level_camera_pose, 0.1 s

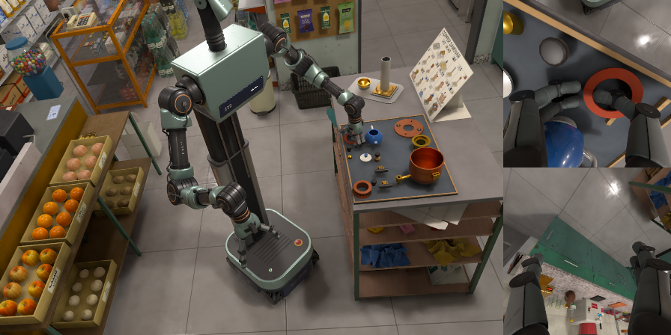R -190 1126 730, 20 96 -21, 73 0 69, 126, tips 0 -75 146, 12 74 147, -12 74 147. L 250 1401 1457, 1 100 0, -35 0 94, 16, tips 0 17 129, 12 -16 130, -12 -16 131. Base. Camera 2268, -14 70 70, 98 19 0
R453782432520596479573500569126t500500500i500500500m500500500 L562850614501600500465500594016t500500500i500500500m500500500 B500500500

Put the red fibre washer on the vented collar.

R453781433 L562851615501600500465500594009t500497500i500505500m500505500
